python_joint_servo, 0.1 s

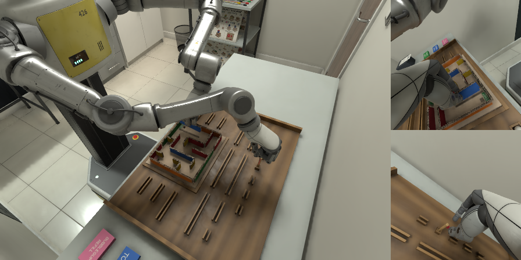R joints 69 8 -51 50 29 -68 52, 845 14 108, 0 0 -100, 100 1 0, 7, tips 16 34 134, 17 67 135, 7 47 80, -11 44 71. L joints 77 49 -85 113 95 -43 -15, 547 36 98, -8 5 -100, -1 100 5, 0, tips 17 -41 134, 18 -57 136, 7 -48 68, -11 -46 60. Torso joints 724. Base. Camera 865 -427 698, -35 55 -76, 86 50 -3
right.servo_j([1.200, 0.140, -0.884, 0.872, 0.500, -1.179, 0.904])
right.gripper.move(0.007)
right.move_thumb(0.016, 0.034, 0.134)
right.move_index(0.017, 0.067, 0.135)
right.move_middle(0.007, 0.047, 0.080)
right.move_ring(-0.011, 0.044, 0.071)
left.servo_j([1.343, 0.861, -1.484, 1.973, 1.654, -0.752, -0.265])
left.gripper.move(0.000)
left.move_thumb(0.017, -0.041, 0.134)
left.move_index(0.018, -0.057, 0.136)
left.move_middle(0.007, -0.048, 0.068)
left.move_ring(-0.011, -0.046, 0.060)
torso.move(0.724)
base.move(0.000, 0.000, 0.000)

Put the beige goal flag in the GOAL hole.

right.servo_j([1.191, 0.130, -0.891, 0.847, 0.493, -1.154, 0.905])
right.move_thumb(0.015, 0.034, 0.134)
right.move_index(0.017, 0.066, 0.135)
right.move_ring(-0.011, 0.044, 0.070)
left.servo_j([1.315, 0.862, -1.483, 1.969, 1.640, -0.720, -0.264])
left.move_thumb(0.017, -0.054, 0.130)
left.move_index(0.020, -0.043, 0.131)
left.move_ring(-0.011, -0.045, 0.061)
